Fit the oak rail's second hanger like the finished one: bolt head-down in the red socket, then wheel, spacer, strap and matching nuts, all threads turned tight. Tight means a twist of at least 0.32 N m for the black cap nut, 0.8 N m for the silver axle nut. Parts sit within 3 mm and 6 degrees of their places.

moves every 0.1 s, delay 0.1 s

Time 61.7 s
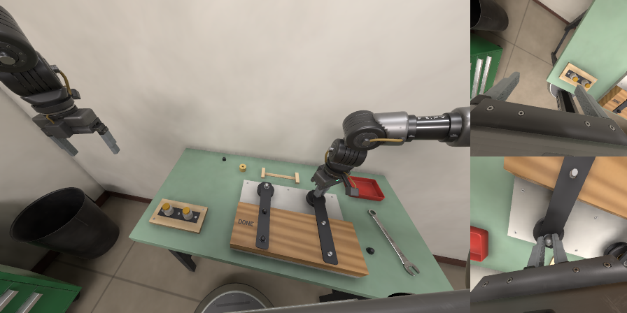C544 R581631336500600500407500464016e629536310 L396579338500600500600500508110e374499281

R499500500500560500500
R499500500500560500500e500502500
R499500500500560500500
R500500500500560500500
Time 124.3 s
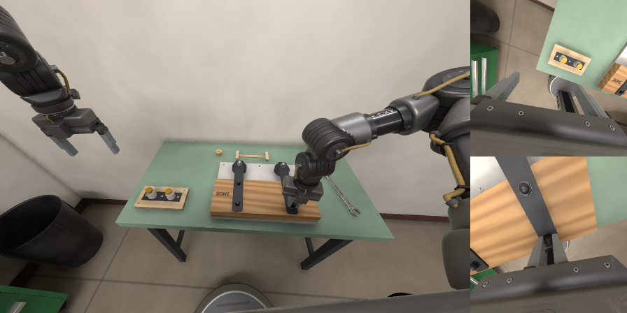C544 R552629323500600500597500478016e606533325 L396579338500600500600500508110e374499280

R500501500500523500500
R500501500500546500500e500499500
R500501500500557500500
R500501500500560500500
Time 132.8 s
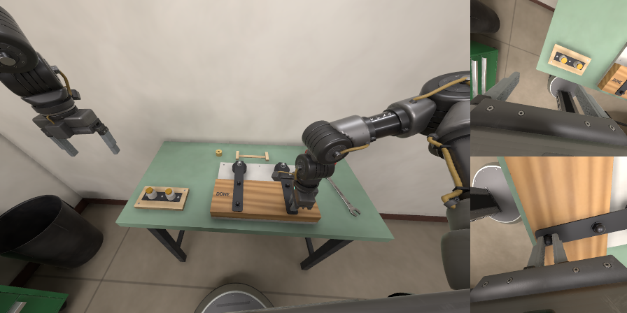C544 R552631323499600500518500598016e607534325 L396579338500600500600500508110e374499280

R501499500500562500500e498498500
R501499500500557500511
R501499500500537500500
R501499500500514500500
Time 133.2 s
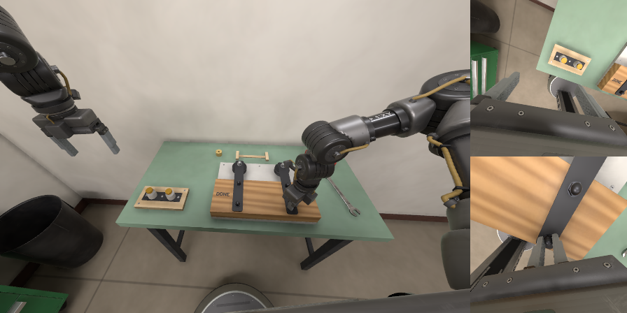C544 R553631323500600500587500549016e607534326 L396579338500600500600500508110e374499280

hold
R500500499500496499500
R500500499500475499500
R499500500500453500500
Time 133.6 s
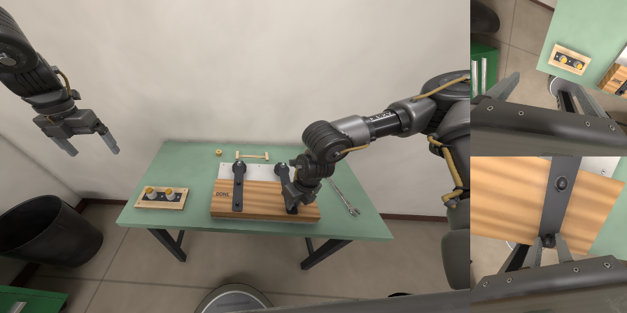C544 R553631323500600500592500540027e606534326 L396579338500600500600500508110e374499281

R499500500500443500500e500499500
R500501500500440500500
R501500499500440500500
R500500500500440500500e500499500
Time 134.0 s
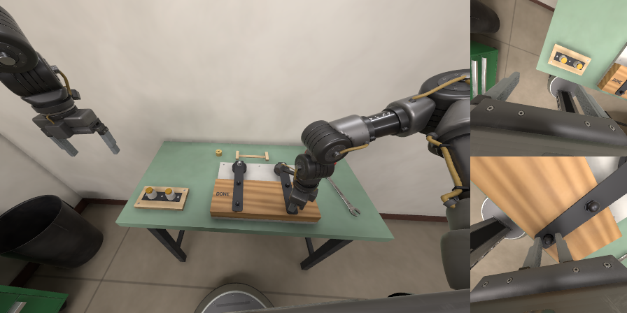C544 R552631323500600500540500592027e606534326 L396579338500600500600500508110e374499280

R500500500500439500500
R500500500500440500500
R500500500500439500500e498499500
R500500500500440500500
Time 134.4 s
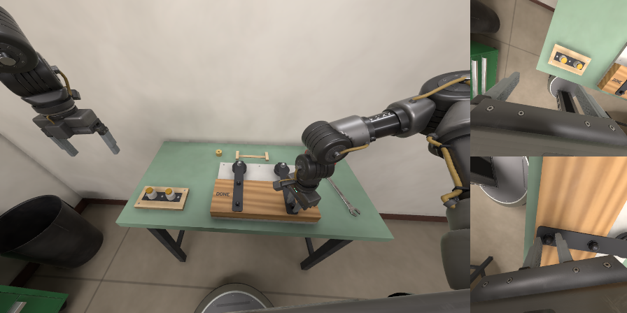C544 R553631323500600500455500589027e607535326 L396579338500600500600500508110e374499281

R500499500500440500500
R500499499500439500500
R500500500500439500500e497498500
R500500500500439500500
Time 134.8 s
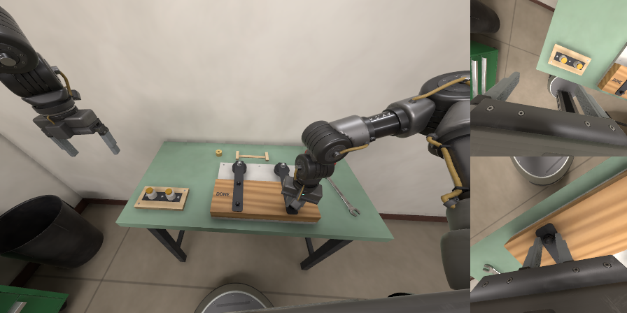C544 R553631323500600500403500523027e607535326 L396579338500600500600500508110e374499281

R500500500500440500500
R500500500500440500500
R501500500500440500500e498499500
R501500500500440500500
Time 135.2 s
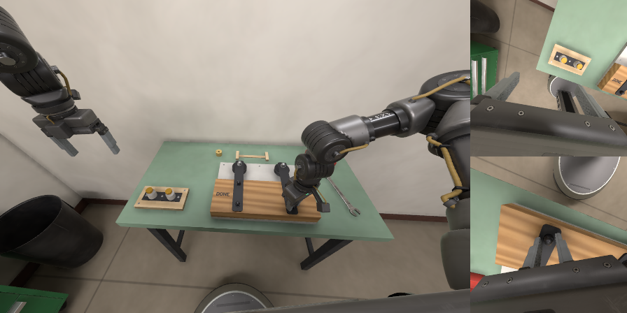C544 R553631323500600500420500440027e606534326 L396579338500600500600500508110e374499281

R500500500500439500500
R500500500500440500500
R500500500500440500500e499498500
R500500499500440500500
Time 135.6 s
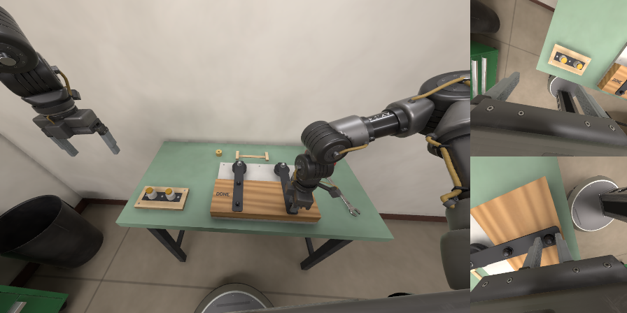C544 R553631323500600500494500400027e606535326 L396579338500600500600500508110e374499281

R500499499500440500500
R500499500500444500482
R500500500499463500500e499499500
hold
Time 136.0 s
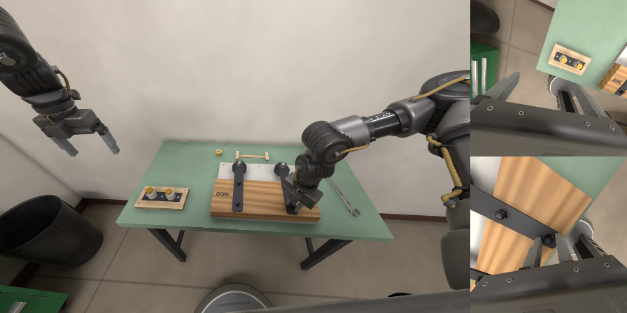C544 R553631323500600500565500424027e607535326 L396579338500600500600500508110e374499281

R500500500500498500500
hold
hold
R500500500500524500500
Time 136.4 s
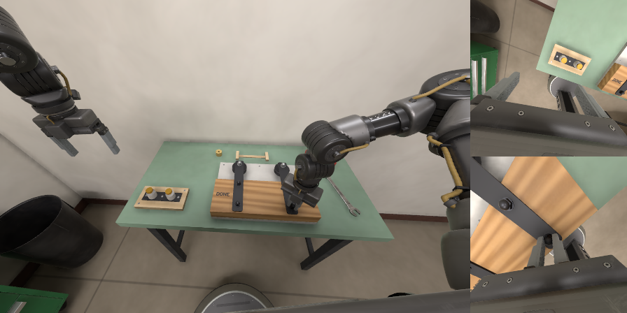C544 R553631323500600500580500439016e606534326 L396579338500600500600500508110e374499280

R500500500500548500500
R500500500500559500500e500499500
R500500500500560500500
R500500500500561500500
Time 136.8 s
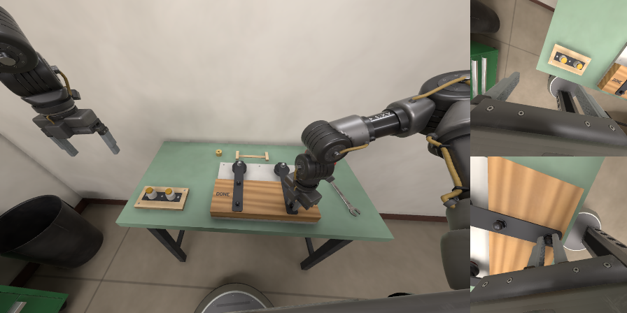C544 R552631323500600500536500407016e606534326 L396579338500600500600500508110e374499280

R500500500500560500500e499500500
R500500500500560500500
R500500500500560500500
R500500500500560500500e498499500
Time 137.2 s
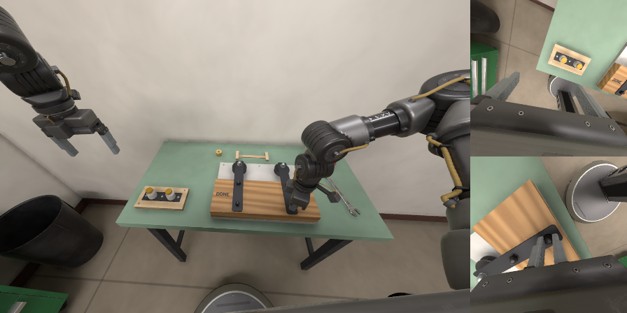C544 R552631323500600500451500413016e606534326 L396579338500600500600500508110e374499281

R500500500500561500500
R500500500500560500500
R500500500500560499500
R500500500500560499500e497498501
